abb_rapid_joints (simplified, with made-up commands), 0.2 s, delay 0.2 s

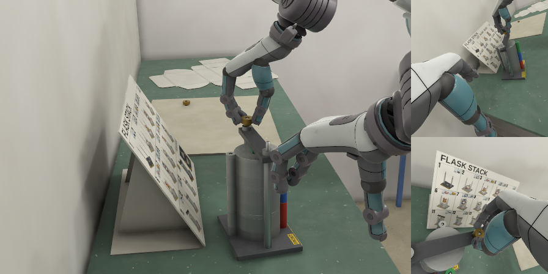R joints 146 14 -110 115 83 -89 128, 614 84 246, -1 1 -100, 86 -51 -2, 17, tips 22 41 153, 33 79 154, 9 77 154. L joints 84 99 -54 107 134 -61 -46, 551 502 262, 3 -23 -97, -66 73 -19, 119, tips 22 14 152, 30 -130 154, 6 -130 154. Torso joints 450. Base. Camera 734 1163 620, -3 -93 -36, -100 4 -4
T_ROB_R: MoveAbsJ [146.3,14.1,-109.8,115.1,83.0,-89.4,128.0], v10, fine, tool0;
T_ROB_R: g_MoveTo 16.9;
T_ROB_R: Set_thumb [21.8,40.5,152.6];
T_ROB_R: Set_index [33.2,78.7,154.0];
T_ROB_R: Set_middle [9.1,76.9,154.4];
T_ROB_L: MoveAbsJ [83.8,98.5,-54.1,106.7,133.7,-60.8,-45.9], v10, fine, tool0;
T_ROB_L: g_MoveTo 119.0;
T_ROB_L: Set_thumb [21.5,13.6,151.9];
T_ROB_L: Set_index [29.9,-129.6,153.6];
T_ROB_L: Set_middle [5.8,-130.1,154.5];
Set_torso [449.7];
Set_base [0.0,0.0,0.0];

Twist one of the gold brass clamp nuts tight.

T_ROB_R: MoveAbsJ [146.3,5.0,-112.4,100.5,105.5,-102.5,159.3], v300, fine, tool0;
T_ROB_R: g_MoveTo 2.1;
T_ROB_R: Set_thumb [22.9,54.1,148.6];
T_ROB_R: Set_index [32.2,72.2,152.1];
T_ROB_R: Set_middle [8.8,69.8,151.5];
T_ROB_L: MoveAbsJ [83.9,98.6,-54.0,106.8,133.7,-60.8,-45.8], v10, fine, tool0;
Set_base [0.0,-0.1,0.0];
